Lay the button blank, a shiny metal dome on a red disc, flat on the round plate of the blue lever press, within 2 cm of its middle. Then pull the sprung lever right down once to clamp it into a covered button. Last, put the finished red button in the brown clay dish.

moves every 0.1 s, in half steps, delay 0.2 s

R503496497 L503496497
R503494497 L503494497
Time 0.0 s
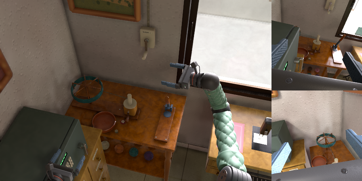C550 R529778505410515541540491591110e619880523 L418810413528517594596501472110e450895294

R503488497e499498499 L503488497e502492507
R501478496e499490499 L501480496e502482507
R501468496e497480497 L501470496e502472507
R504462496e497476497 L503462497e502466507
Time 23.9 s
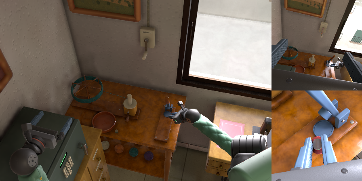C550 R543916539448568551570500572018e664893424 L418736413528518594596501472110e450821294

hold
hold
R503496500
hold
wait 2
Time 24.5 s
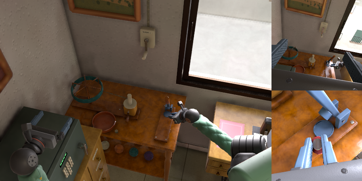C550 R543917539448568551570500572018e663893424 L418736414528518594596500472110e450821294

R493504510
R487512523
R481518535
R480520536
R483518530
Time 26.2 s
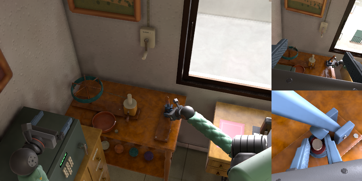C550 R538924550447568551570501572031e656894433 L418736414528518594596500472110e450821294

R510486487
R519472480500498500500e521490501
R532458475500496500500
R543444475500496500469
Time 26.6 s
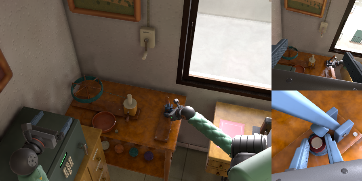C550 R539923549447568551570501572031e657894432 L418736414528518594596500472110e450821294

R542426479500494500500
R534406485499492499500
R521394495499492499500
R511390500499492499500
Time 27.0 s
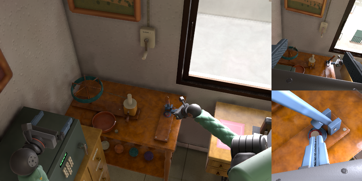C550 R546911544446569549567501574000e667889431 L418736413528518594596501472110e450821294

R506390503499492499500
R506390503500492497500
R496388504500492497500
R482396505499492499500
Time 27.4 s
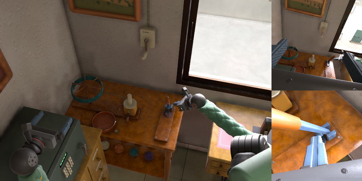C550 R549889545444570545563501578000e673882440 L418736414528518594596500472110e450821294

R456416508499492499500
R437442509499492499500
R439468509499494499500
R456480506499496499500
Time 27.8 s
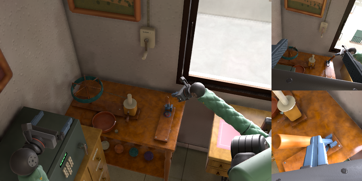C550 R543871546443571541559500581000e673875453 L418736413528518594596501472110e450821294

R480492501
hold
hold
R503494497
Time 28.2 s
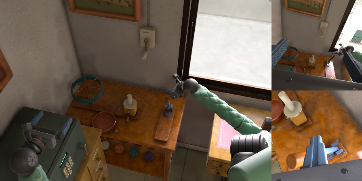C550 R535868548443572539557500582000e666873462 L418736414528518594596500472110e450821294

hold
hold
R492504479501500501500
R486514457501498501500
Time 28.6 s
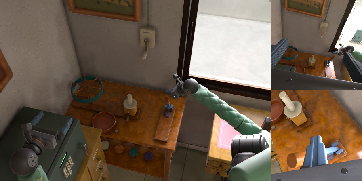C550 R535868548443572539556500583000e666873462 L418736413528518594596501472110e450821293

R477526431503494503500
R472538416503490506500
R466552405503488506500
R465564403503488506500
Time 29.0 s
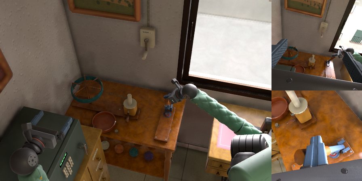C550 R532870541441571539555500583000e666876459 L418736414528518594596500472110e450821294

R465574409503488506500 L498498496
R466584413502488507500e503528445
R469592422500488506500 L498498496
R475596433500488506500 L503498497
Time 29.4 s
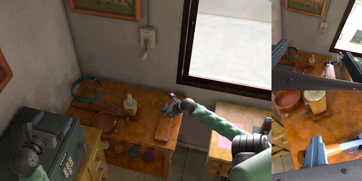C550 R526884522435567536548499588000e668882447 L418736414528518594596501472110e450821294

R483592445500488506500
R489588456500490506500 L504496498
R492576468502492504500
R495568473500492503500
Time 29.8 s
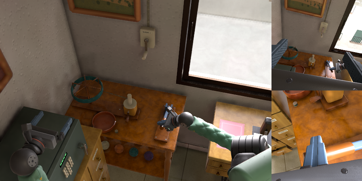C550 R521901512430564532541500591000e670885436 L418736413528518594596500472110e450821294

R499558480
R499554483499496501500
R502548486500496500500
R504540487499496499500 L501496496
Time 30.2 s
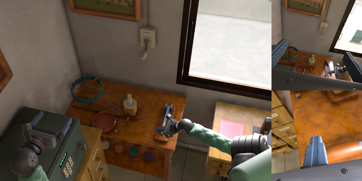C550 R519912508427561530537500593000e671886432 L418736413528518594596500472110e450821294

R504536490499496499500
R505534491
R505534491
R505534491
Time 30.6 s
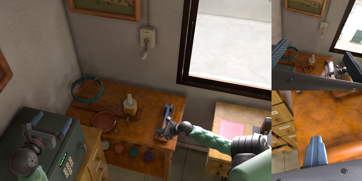C550 R519917507425560528535499594000e672886432 L418736413528518594596501472110e450821294

hold
R507530493
hold
hold
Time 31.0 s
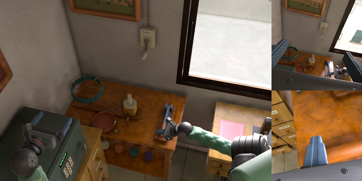C550 R519918507425559529535499594000e671886432 L418736413528518594596501472110e450821294

R508508494496502496500e496500504
R510482498496504496500
R513450507496506493500 L504496498
R516422515497510492500
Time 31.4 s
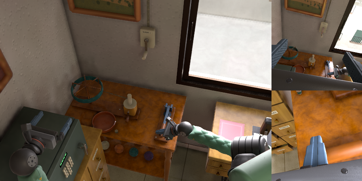C550 R519916507425560529536500593000e672886432 L417736413528518594596500472110e450821294

R518404528497512492500
R521404536497512492500
R524410547498512493500 L503496494
R529414557498512493500
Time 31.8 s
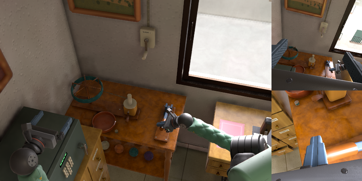C550 R521898512430564532542501591000e670886436 L418736414528518594596501472110e450821294

R530420567498512493500e484476567
R535428574497512492500e487470570
R538438580496512493500e486470567
R538448580497512494500
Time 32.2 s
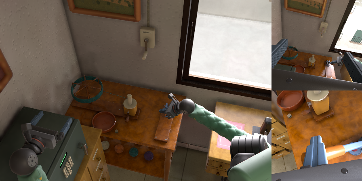C550 R525880525436568536549500587000e668882447 L418736413528518594596501472110e450821294

R535462571497510494500 L503498497
R530470561498508496500
R527480547
R528486532501504499500
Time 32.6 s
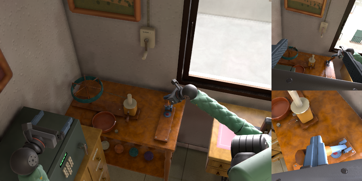C550 R533870542441571538555501583000e667876458 L418736414528518594596501472110e450821294

R546494513501504499500
R566510497501506501533
R567540484501508501500
R553564481503510503500 L506496497
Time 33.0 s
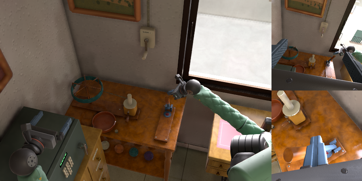C550 R540868547443571540557500582000e669874460 L417736413528518594596500472110e450821293

R525588482503510503500
R504604487503510503500
R491612489501508501500 L500500497
R490608488501508501500
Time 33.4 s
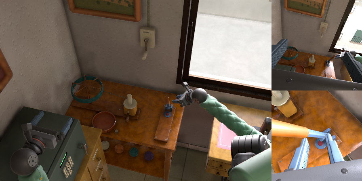C550 R548883544444570545563500578033e675878445 L418736413528518594596501472110e450821293

R491604489501510501500
R490594493503508503500
R490572496501506501500
R491550497501504501500 L503496497
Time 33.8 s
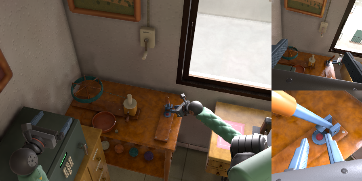C550 R546904542446569549567500574033e670887433 L418736414528518594596500472110e450821294

R496524499
hold
hold
hold
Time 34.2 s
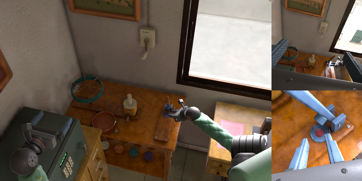C550 R544915542447568551569500572033e665891428 L418736414528518594596500472110e450821294

hold
hold
R501494499
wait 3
R495508509
R485520519
